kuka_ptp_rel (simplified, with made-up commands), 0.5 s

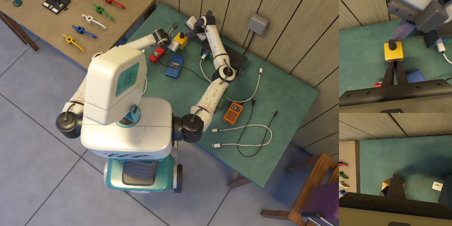R joints 74 31 -68 50 -90 68 48, 686 -214 810, 30 41 -86, -50 -70 -51, 0. L joints 83 -11 -90 49 -109 61 29, 614 -159 815, 39 -27 -88, -58 -82 0, 11. Torso joints 275. Base. Camera -240 -192 2095, 33 4 -94, 4 -100 -3

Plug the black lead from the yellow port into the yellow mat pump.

R: PTP_REL {A1 -0.02, A2 0.04, A3 0.01, A4 0.08, A5 -0.02, A6 -0.01, A7 0.03}
L: PTP_REL {A1 0.16, A2 2.18, A3 -0.44, A4 4.46, A5 -0.71, A6 0.68, A7 2.54}
L: GRIP(0.2)
